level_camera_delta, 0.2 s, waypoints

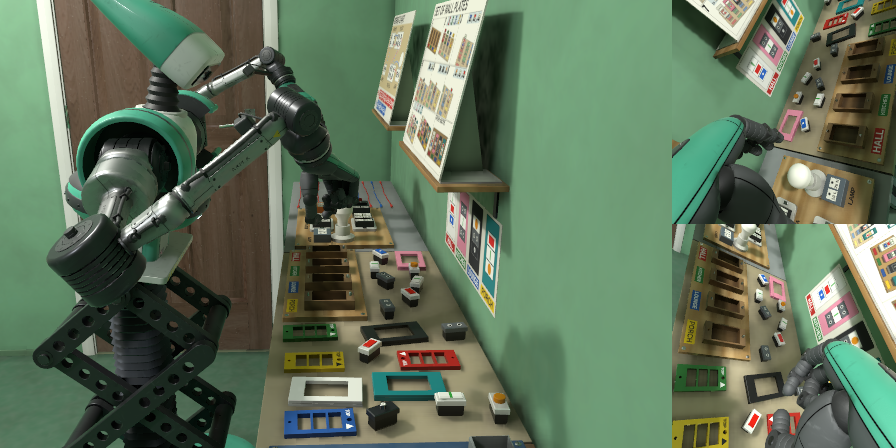R -20 289 959, 1 100 1, 47 -1 88, 6, tips 18 32 106, 18 62 108, 7 44 74, -10 40 66, -21 39 59. L -102 244 1636, 2 100 1, -73 1 68, 96, tips 15 12 123, 21 -106 124, 4 -106 125, -13 -107 122, -28 -104 102. Base. Camera 546, 0 29 96, 100 0 0

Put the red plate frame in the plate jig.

R500504501500499500501t500500500i500500500m500500500r500500499l501500500 B500500500
